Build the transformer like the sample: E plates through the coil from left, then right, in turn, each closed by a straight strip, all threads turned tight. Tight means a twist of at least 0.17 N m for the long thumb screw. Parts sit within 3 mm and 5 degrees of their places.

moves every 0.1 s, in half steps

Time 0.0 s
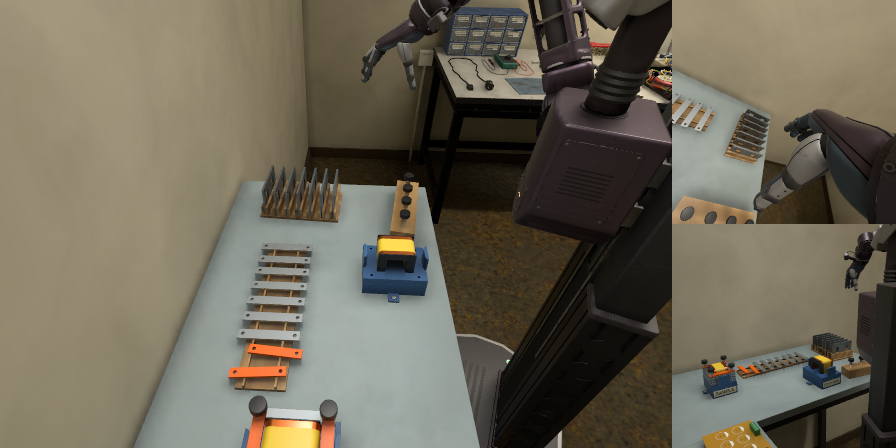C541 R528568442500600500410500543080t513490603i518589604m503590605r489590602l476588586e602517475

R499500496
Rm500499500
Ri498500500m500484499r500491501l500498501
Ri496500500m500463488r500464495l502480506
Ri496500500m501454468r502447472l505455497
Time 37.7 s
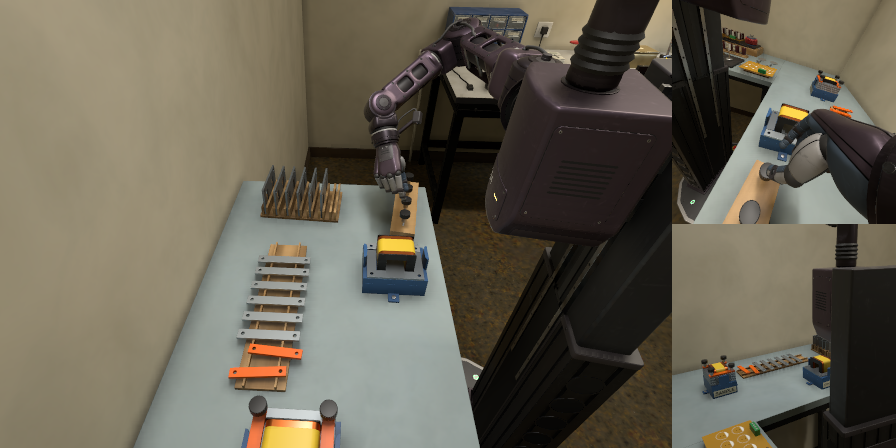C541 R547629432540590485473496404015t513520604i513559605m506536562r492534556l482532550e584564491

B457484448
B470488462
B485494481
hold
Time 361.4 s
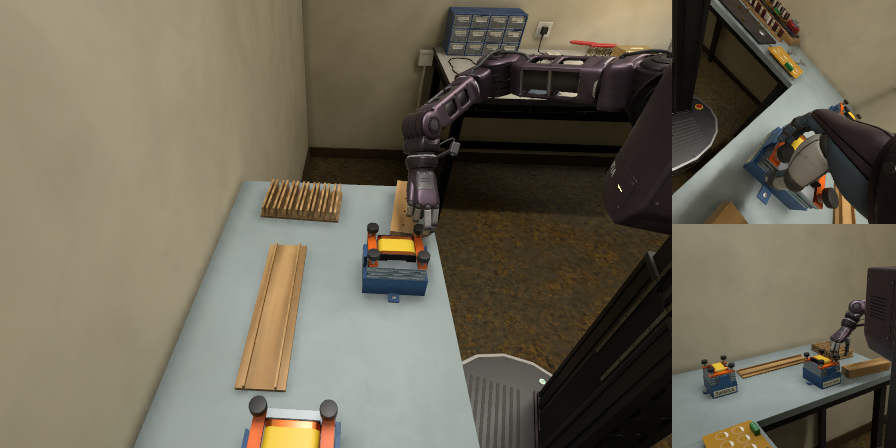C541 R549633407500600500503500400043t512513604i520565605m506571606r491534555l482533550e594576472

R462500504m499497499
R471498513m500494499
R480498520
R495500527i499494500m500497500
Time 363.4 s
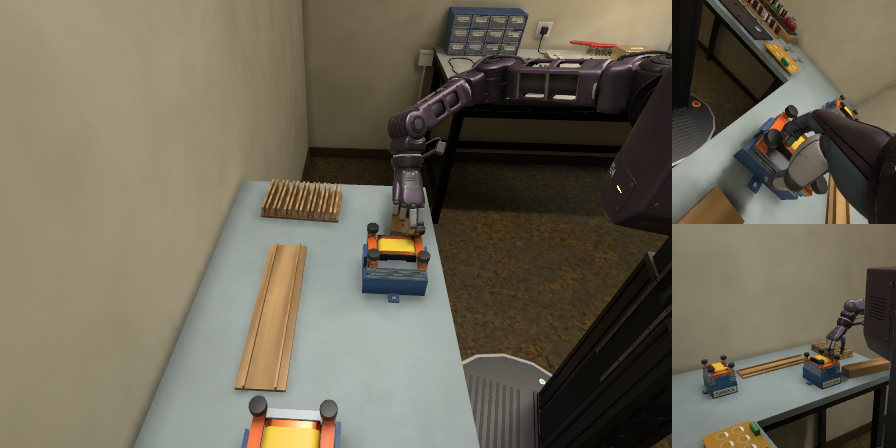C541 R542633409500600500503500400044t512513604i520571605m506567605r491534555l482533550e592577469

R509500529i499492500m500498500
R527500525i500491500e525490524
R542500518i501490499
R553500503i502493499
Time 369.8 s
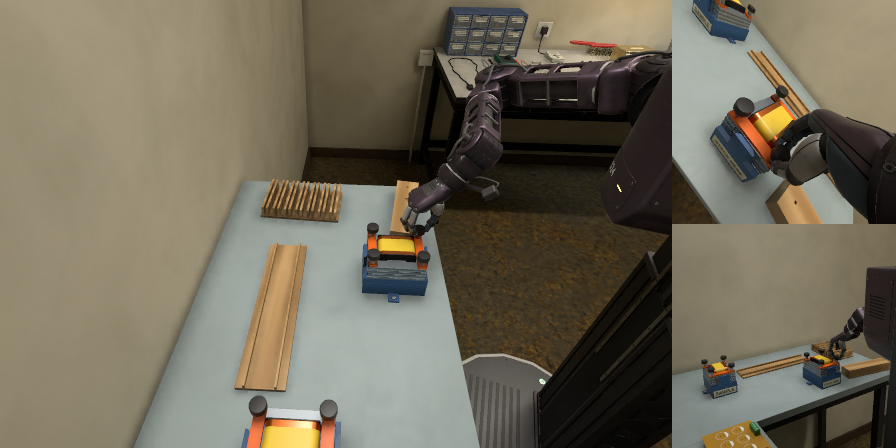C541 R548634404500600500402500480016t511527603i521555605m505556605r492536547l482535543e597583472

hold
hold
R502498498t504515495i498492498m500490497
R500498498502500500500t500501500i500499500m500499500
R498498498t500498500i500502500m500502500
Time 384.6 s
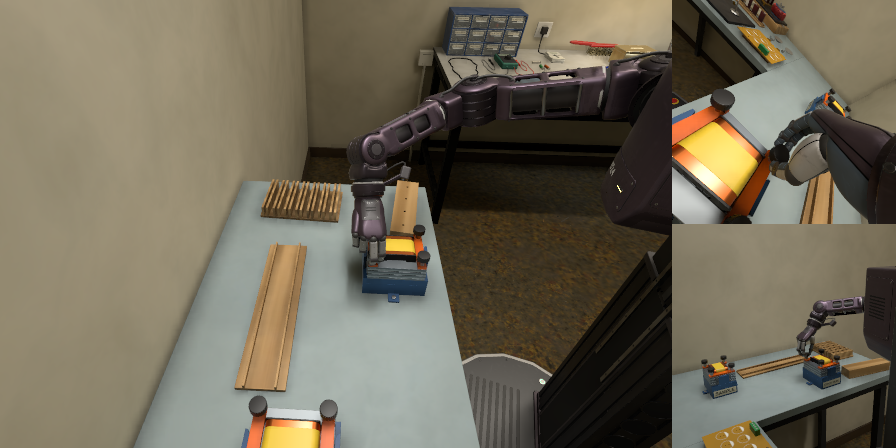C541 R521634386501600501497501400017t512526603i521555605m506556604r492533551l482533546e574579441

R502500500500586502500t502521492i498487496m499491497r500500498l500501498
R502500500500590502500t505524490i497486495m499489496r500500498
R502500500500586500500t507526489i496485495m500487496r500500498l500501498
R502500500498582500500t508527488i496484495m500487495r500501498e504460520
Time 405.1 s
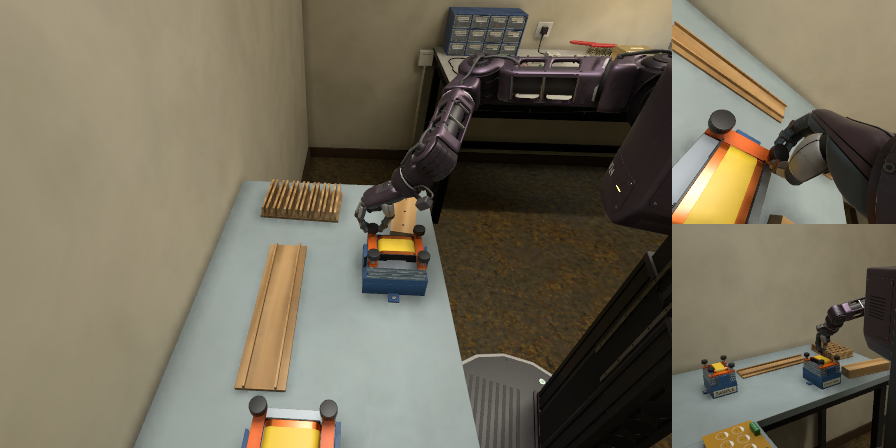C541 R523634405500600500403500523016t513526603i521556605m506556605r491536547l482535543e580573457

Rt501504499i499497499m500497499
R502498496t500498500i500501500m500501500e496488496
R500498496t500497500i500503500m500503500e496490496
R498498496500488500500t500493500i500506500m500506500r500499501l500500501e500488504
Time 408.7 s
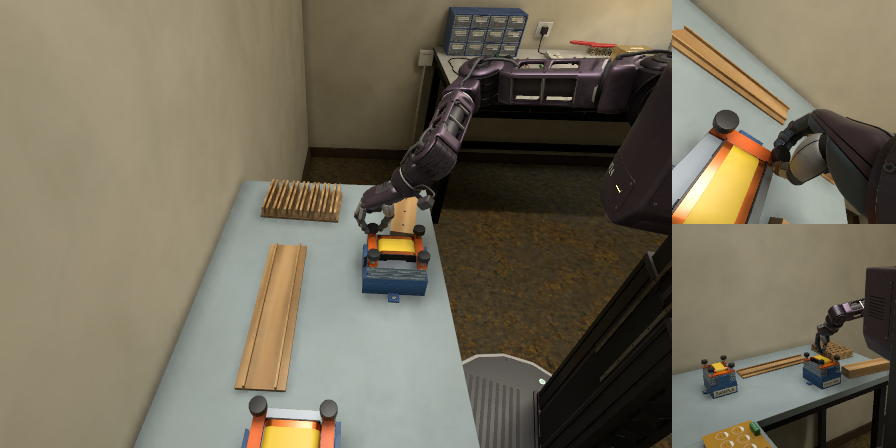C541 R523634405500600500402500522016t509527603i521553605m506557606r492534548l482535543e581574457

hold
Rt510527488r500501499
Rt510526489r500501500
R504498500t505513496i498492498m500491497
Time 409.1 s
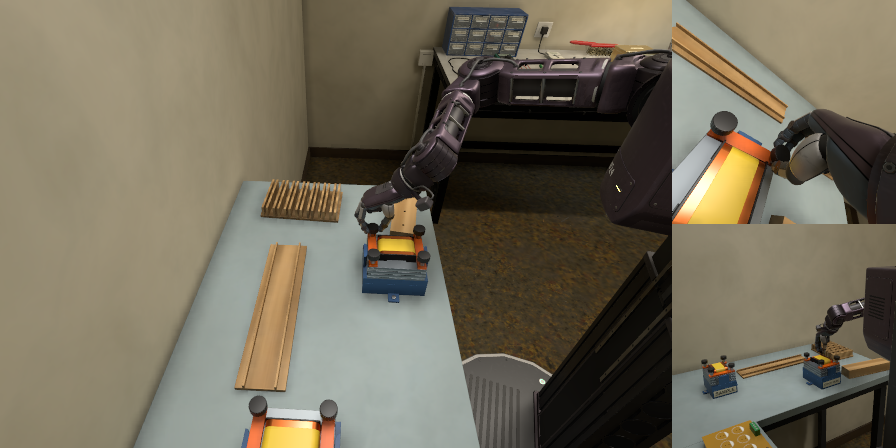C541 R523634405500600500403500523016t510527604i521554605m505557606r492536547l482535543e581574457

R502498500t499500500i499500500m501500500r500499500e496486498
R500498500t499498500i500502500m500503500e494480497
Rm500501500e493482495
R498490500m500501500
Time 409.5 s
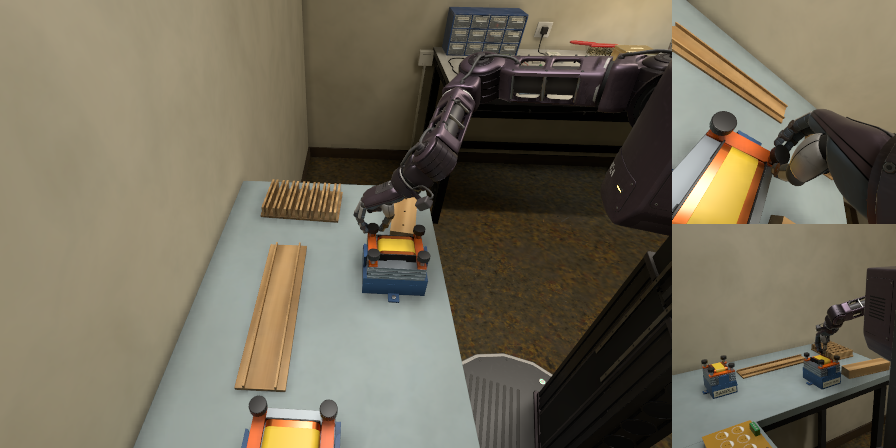C541 R523634405500600500403500523021t509524604i522556606m505559606r492535547l482535543e580572456

R500476500t500495500i500503500m500504500r500500501e496470500
R500466498t502489500i499509500m500507500r500499503l501498502e494456499
R502462496t503490501i499508500m500505500l500498504e494454497
R502472496t503494501r500499505e498470500
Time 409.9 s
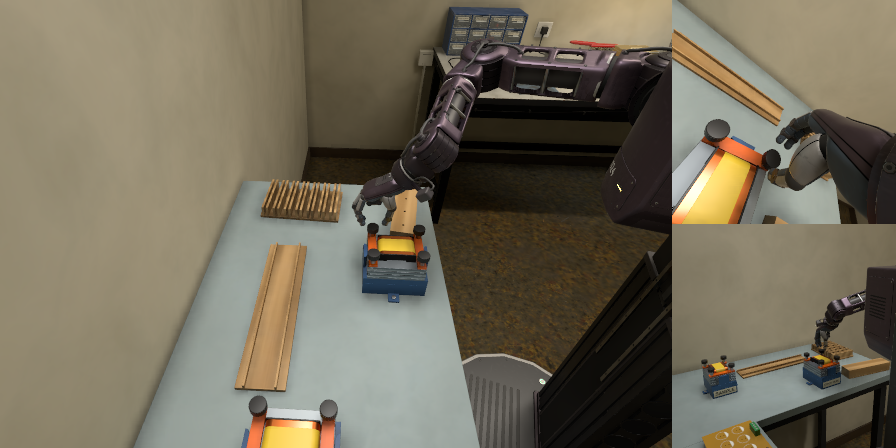C541 R523628405500600500403500524036t510515604i521564606m505565606r492534550l482533545e579565456

R502486498t502499500l500500502e500486502
Rl501500501
Rr500500502l501500501
Rl500500501
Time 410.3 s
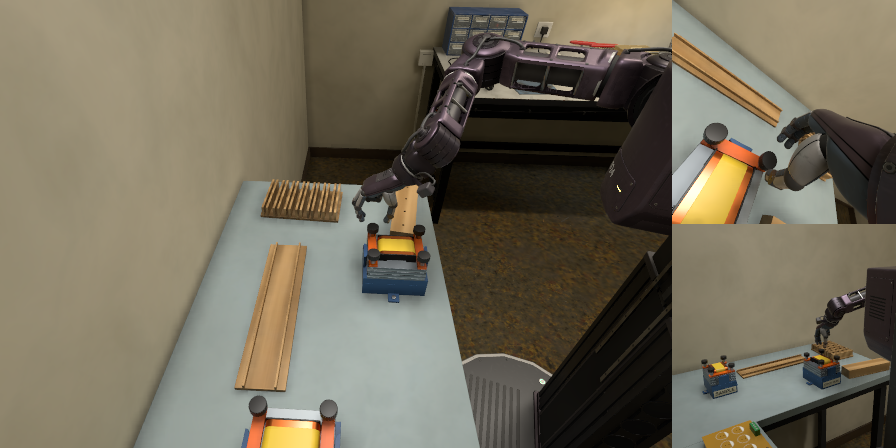C541 R523627405500600500403500523038t512514604i520565606m505565606r492533554l482533548e579563456

R504498496500496500500t500499500i499501500l500500501
R509500491500484500500r500500501l500500501
R516500484500468500500l500500501
R524500477500450500500r500501501l500500502
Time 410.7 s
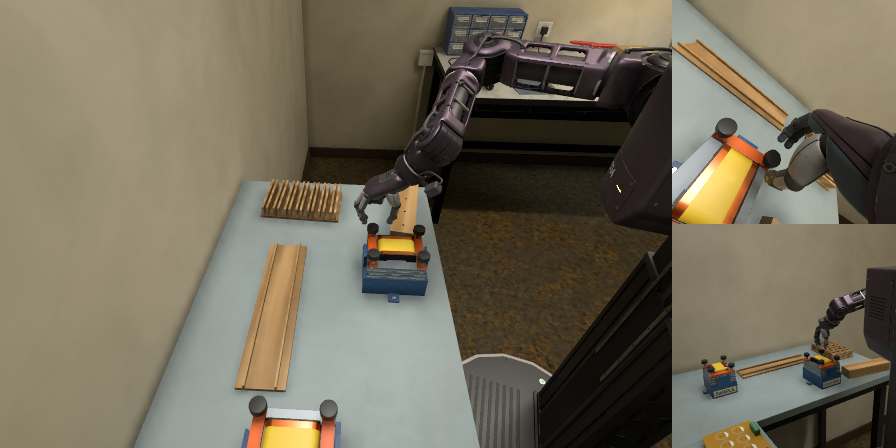C541 R524627403500600500400500509039t512514604i520566606m505565606r492533555l482533549e580563458

R529498473500438500500e517486524
R531498471500432500500e517482524
R533500468500430500500
R533500468500430500500
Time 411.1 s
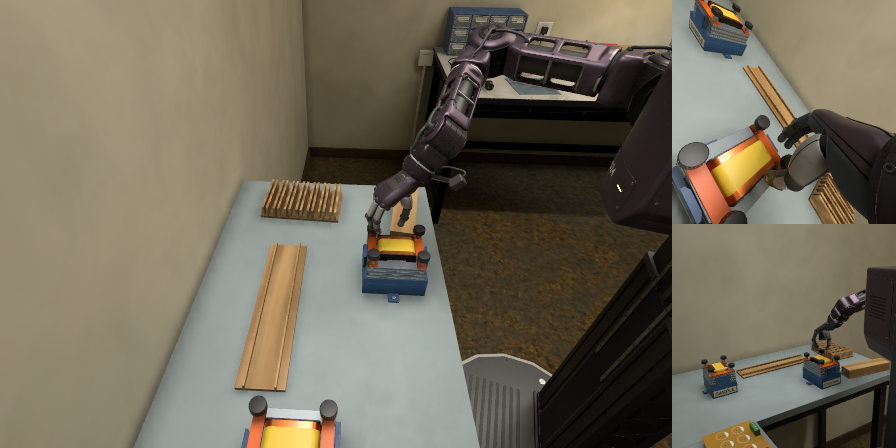C541 R531627398500600500407500464039t512514604i519566606m505565606r492534555l482533550e583560462

R533500468500430500500e504470504
R531498471500430500500e497456492
R533498468500430500500
R533498468500430500500
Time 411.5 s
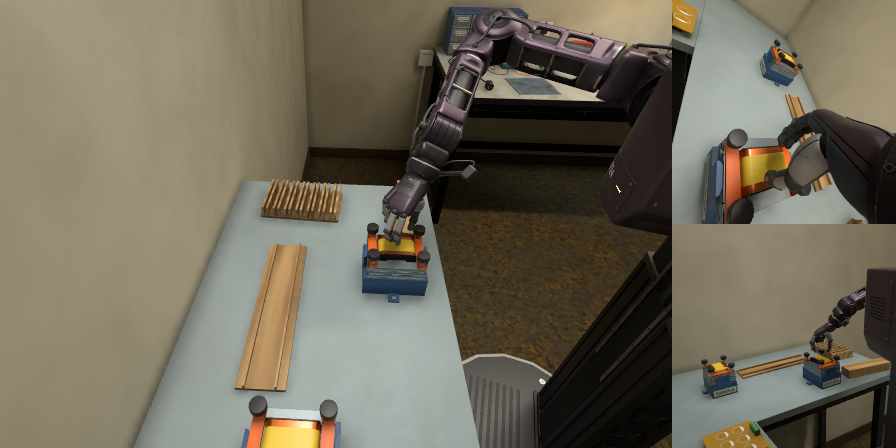C541 R537627392500600500434500425039t512514604i519566606m505565606r492534556l482533550e583553461

R531500469502430500500
R529500471500430500500
R533500470500430500500
R533500472498432500500
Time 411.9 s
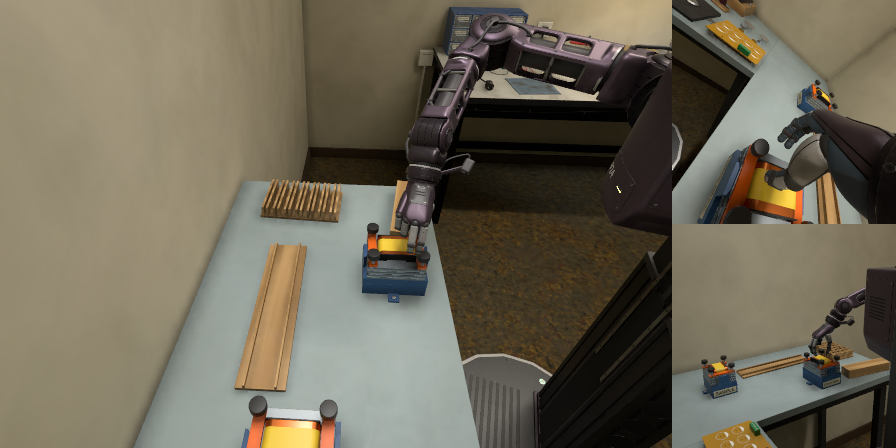C541 R543627387500600500475500403039t512514604i519566606m505565606r492534556l482533550e581555459

R530500475500438500500
R522504478500456500500
R512510485500474500500
R505528493500488500500
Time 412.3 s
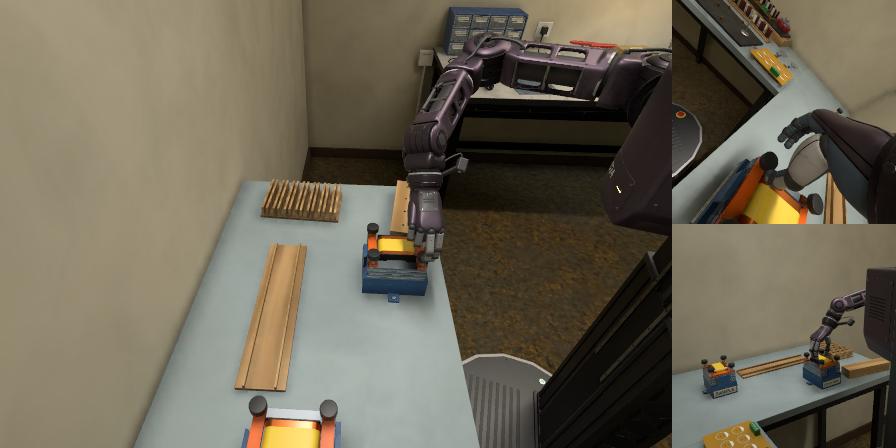C541 R546628384500600500502500400039t512514604i519566606m505565606r492534556l482533550e580563458

R502540498
R502530498e497512494
R502512498
hold
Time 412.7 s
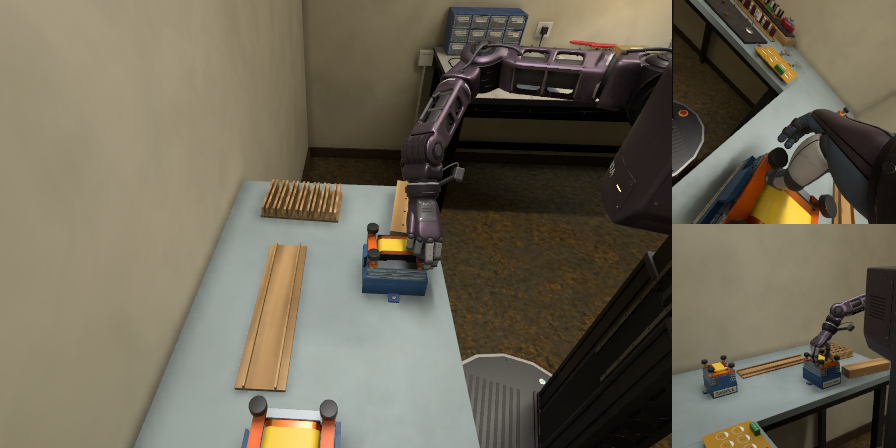C541 R546633384500600500503500400039t512514604i519566606m505565606r492534556l482533550e580566457

hold
hold
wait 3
Re504520504
Re511538509
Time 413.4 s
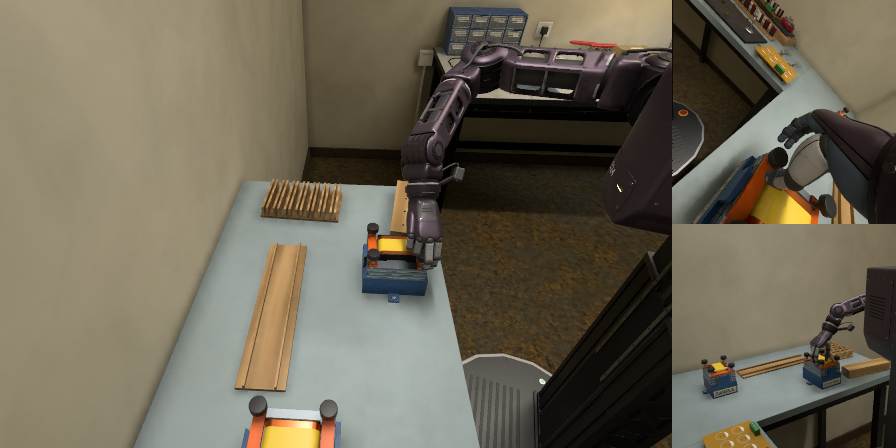C541 R546633384500600500503500400039t512514604i519566606m505565606r492534556l482533550e580568457

Re515550510
Re513548505
hold
hold
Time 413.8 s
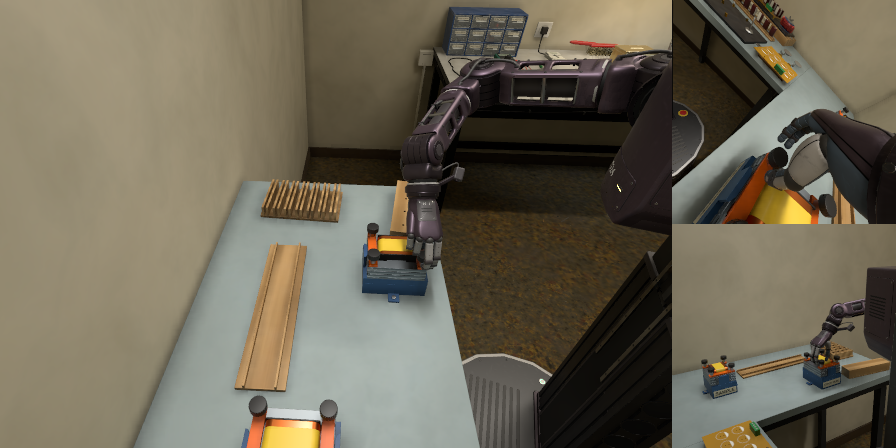C541 R546633384500600500503500400039t512514604i519566606m505565606r492534556l482533550e582576458

hold
R500502498502472500500t500501500i500499500m500498499
R498504498502442500500t501508499i500496499m500495498r500500499l500500499
R498504498500426500500t500504500i500495500m500495500r499500500l501500500
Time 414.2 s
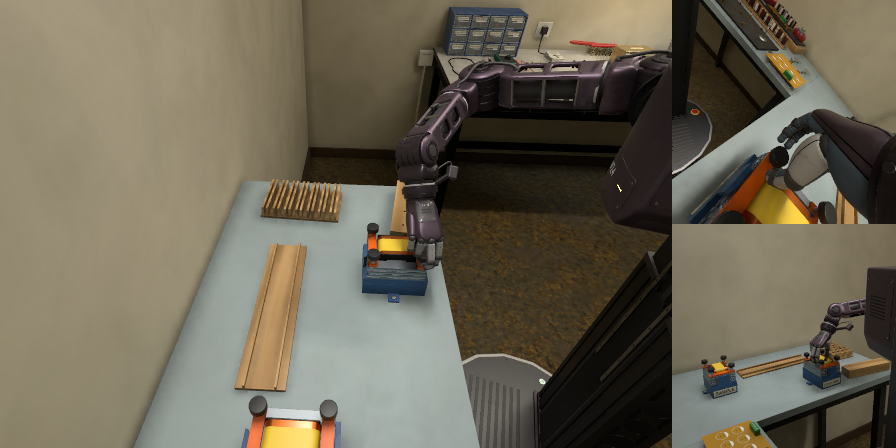C541 R546634384500600501521501402035t513516604i519564605m505563605r492534555l482533550e581577455

R498502498500428500500t500511500i500488500m500489500e470504447
R498500500500452500500t500509501i500489501m500490501
R498498500t501507499i500497499m500497499
Rt502517494i499492497m500493496r500500498l500500498
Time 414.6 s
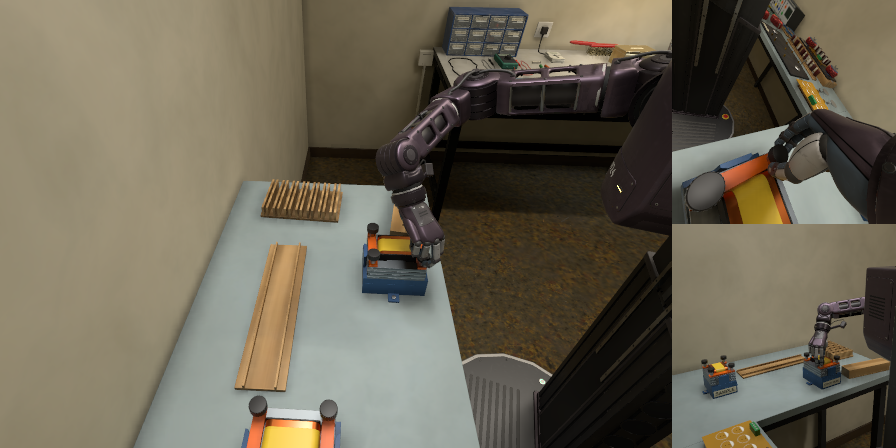C541 R546634384500600500552500415020t513524605i520557606m505555606r491534555l483533550e577578448

R500500502502506500500t503527488i498486494m500487493
R502500502502534500500t503526488i498484494m500486493r500500497e513490529
R502498502500566502500t503527488i498482494m499483493l501500498
R504498502500586502500m499484493r500500498
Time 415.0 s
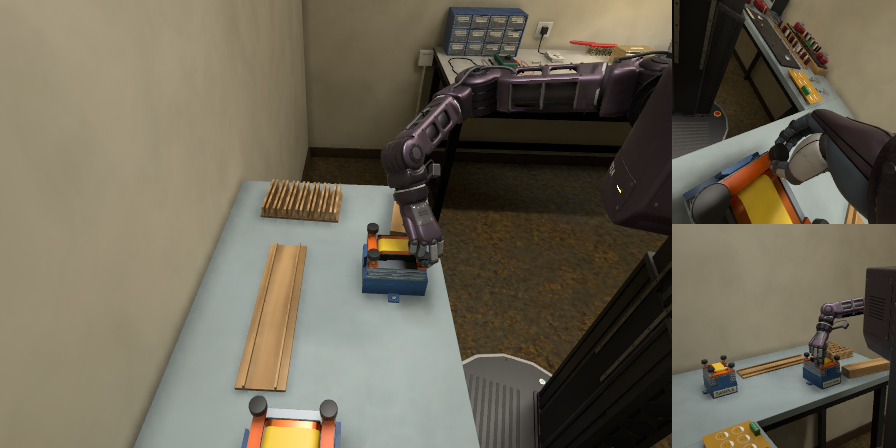C541 R546634384500600501533501406016t513527604i521556605m506555605r491534553l482533548e579577453

R504498502500590502500r500500498l501500498
R504500502500588500500r500500498l500500498e520458542
R504500502498584500500
R506500499498582500500t506527487i496484494r500500498l500500498
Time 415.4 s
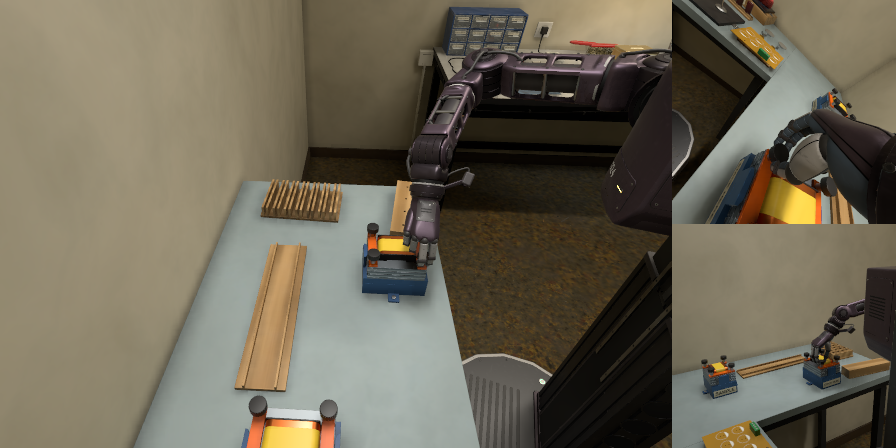C541 R546634384500600501476501403016t511526604i522555605m506555605r491534550l482533545e583570461

R508498499498582500500
R508500497500584500500
R506498497498588500500r500501498l500501499
R506498495498592502500
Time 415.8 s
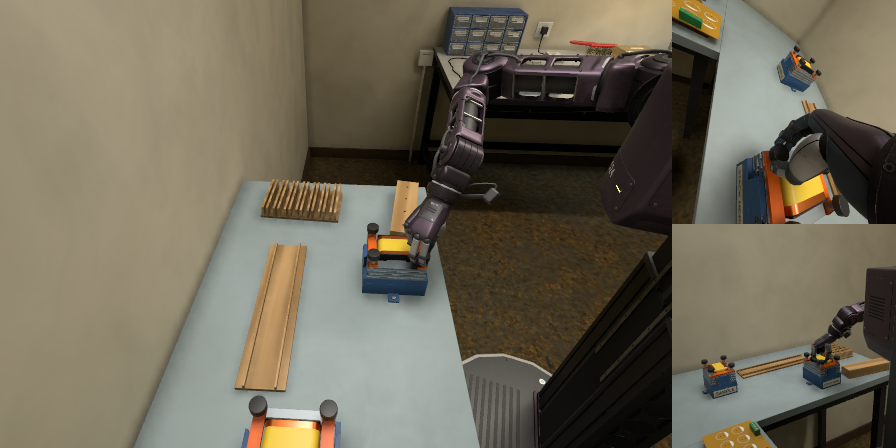C541 R546634384501600501428501431016t512526604i521556605m506555605r492534549l482533544e585575462

R506498495498592502500e491550469
R504498496500570502500e482522466
R504498496500538502500
hold
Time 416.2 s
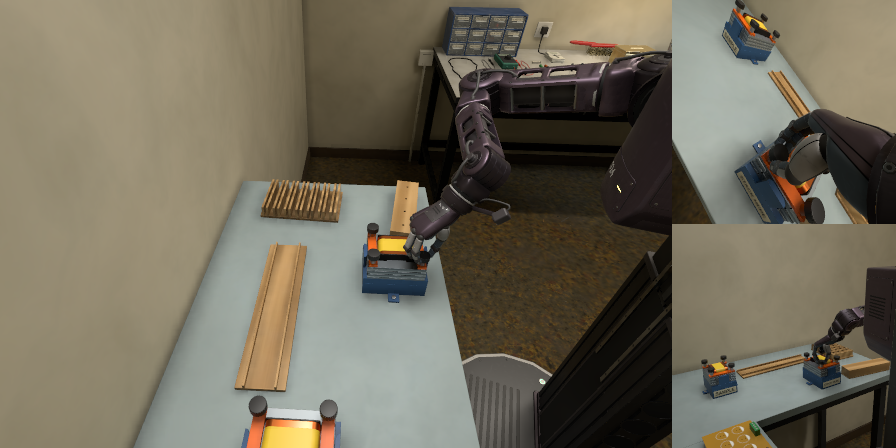C541 R546634384500600501404500471016t512526604i521556605m506555605r492534548l482534543e583581457

hold
Rt506526488r500501500l500501500
R502498496t503513496i498492498m499492497e496490498
R500498496t500499500i500501500m500501500r500499500l500499500e494486499
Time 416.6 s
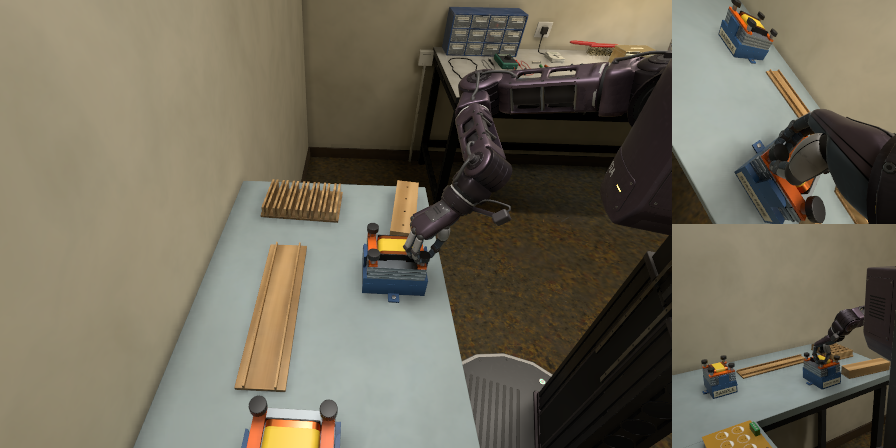C541 R546634384499600501404500472017t512526604i521556605m506555605r492535548l482535543e583581457

R499498494t500498500i500502500m500502500r500499500l500499500e494488497
R497498494500492498500t500497500i500504500m501504500
R498500496500458498500t500492500i500507500m500507500r500500502l500500501
R500500498500422500500t501492500i500505500r500500503l501500503
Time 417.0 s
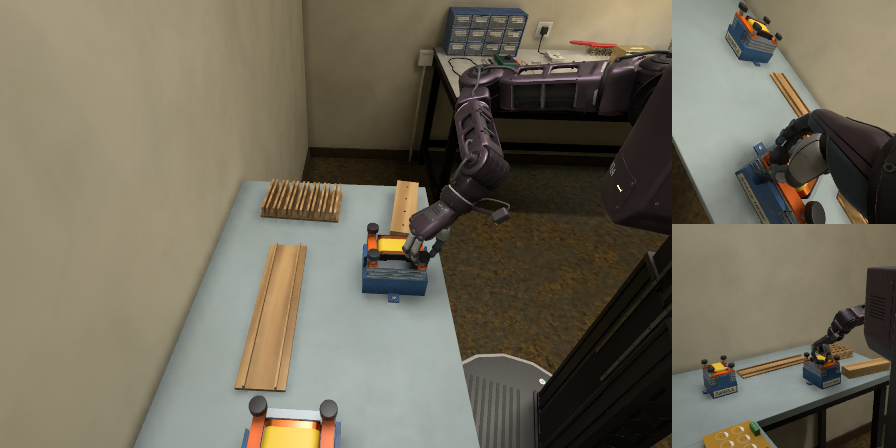C541 R546634383500600501408501462027t512520604i521560605m506560605r492534548l481534543e583578458

R502500500500400500500m499503500r500499503e505434526
R502500500500398498500t501498500r500500505l501499504
R500498498500410500500i499500500
R496496498498424500500t500501500l500500503
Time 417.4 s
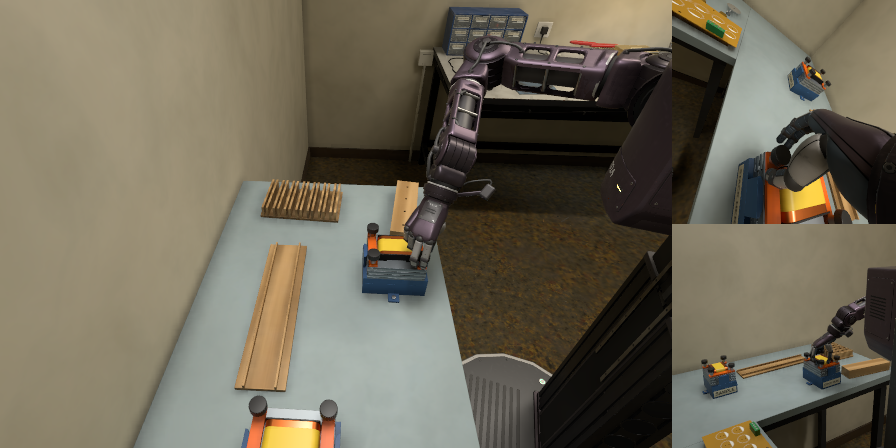C541 R547634384501600501450501414035t513515604i520563605m505563605r492534554l482533548e582564460

R496496498500432502500r500500502l500500502e493500491
R498498498500422500500e502562496
R504500498500406498500t500502500i500498500m500498500
R502500500498394498500t500511500i500488500m500488500
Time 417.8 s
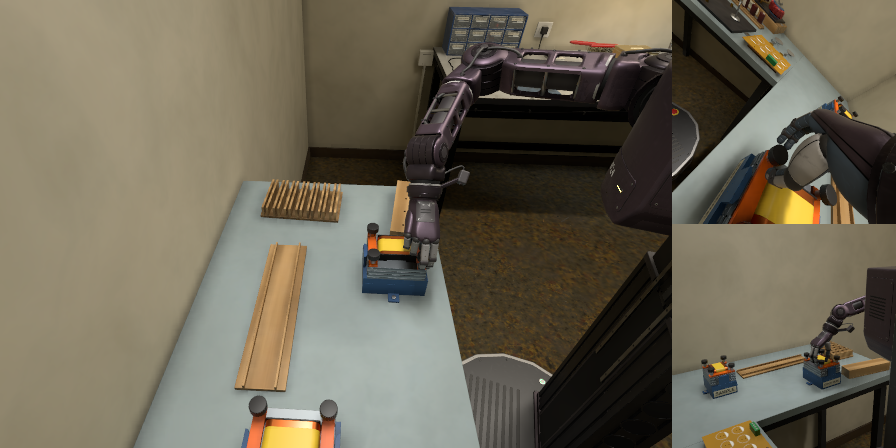C541 R546634384500600501500501400034t513516604i520562605m505563605r492534555l482533550e580570457

R500500498498392500500
R500498498500420500500t500503500i500497500m500498500
R500500500502460500500t501506498i499497498m500499498r500500499l500500499
R500500504t501518493i499491496m500494496r500500498l500500498
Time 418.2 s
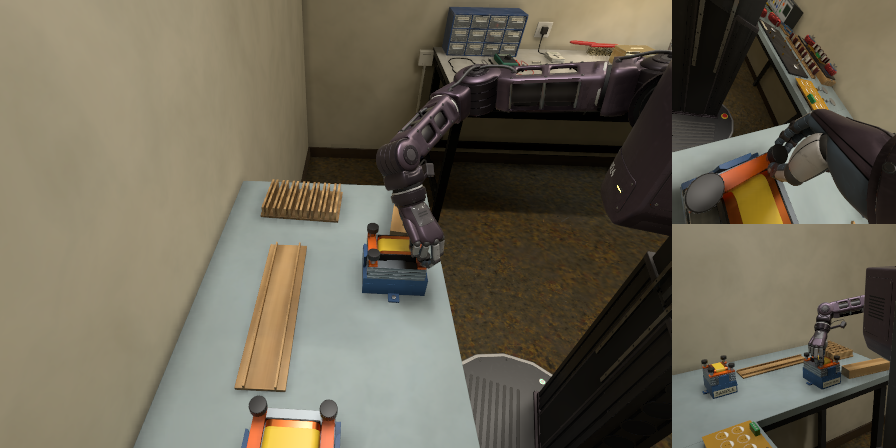C541 R545634384500600500552500414020t513523604i520557606m505556605r492534555l482533550e576576448

Rt502527488i498485494m499488494r500500497l501500498
R502498502500520502500t502524490i498484495l501500498e506490517
R504498502500548502500t503525489i498482494m500486494r500500498l501500498
R504498502500570502500r500500498l500500498
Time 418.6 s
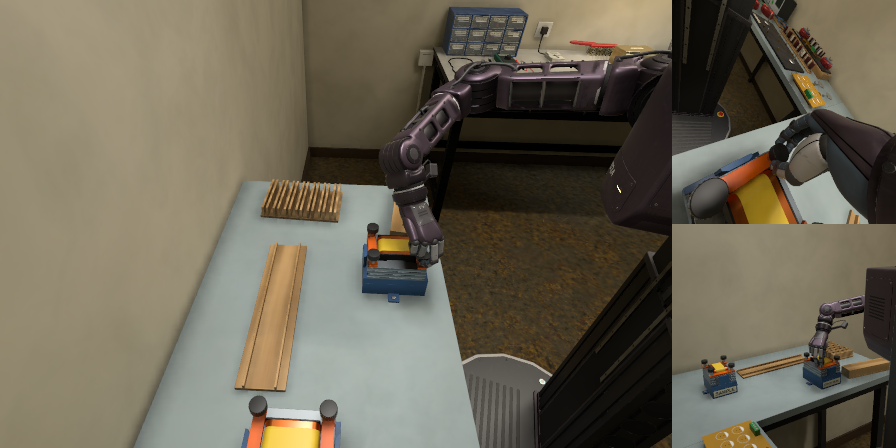C541 R546634384500600501540501408016t512527603i520556605m505555604r492534552l483533547e577574451

R504498502500576500500r500500498l500500498e525472550
R502498502500578500500r500500498l500500498
R502498502500578500500
R504498502500580502500t508526489m498485494r500501498l500501498e510454521
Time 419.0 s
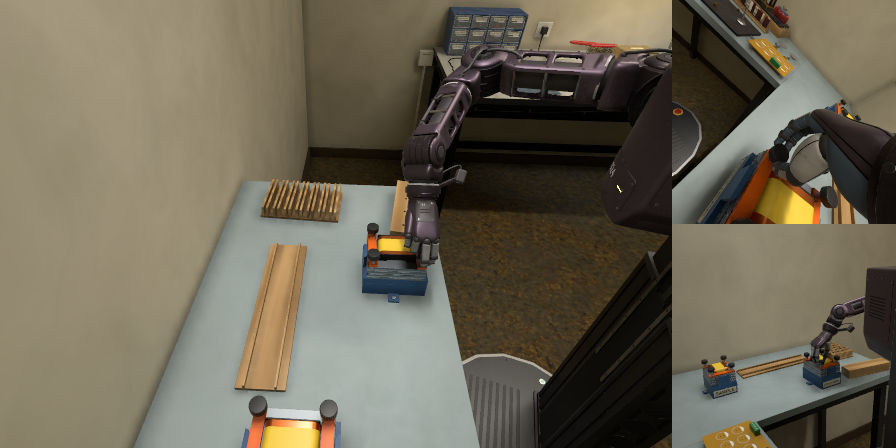C541 R546634384500600501489501401016t510527603i522555605m506555604r492533550l482533545e581568459

R506500499500578500500e512476521
R506500499498576500500
R506500497498578500500r499501499l500501499
R506498497500580502500
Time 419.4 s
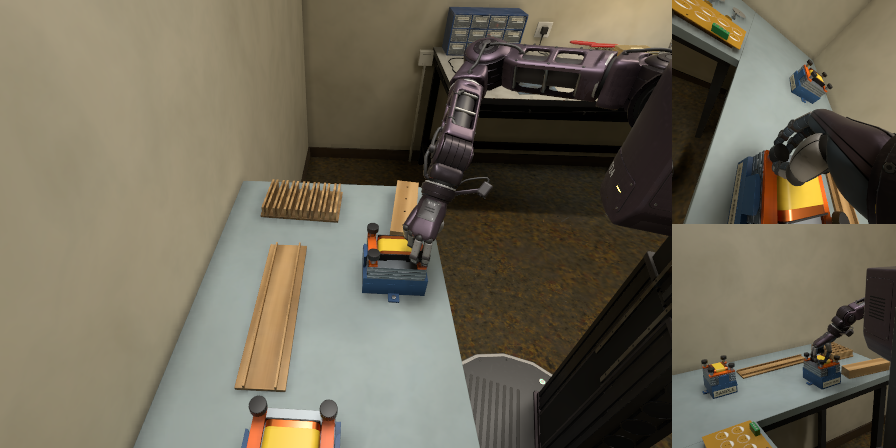C541 R546634384501600501442501419015t509527603i522555605m504554604r492535548l482534543e583568462

R506498497500580502500t509525488i496483494
R504498496498578502500
R504498496498578502500t511525488r500501499l500501500e489538471
R504498496498558502500
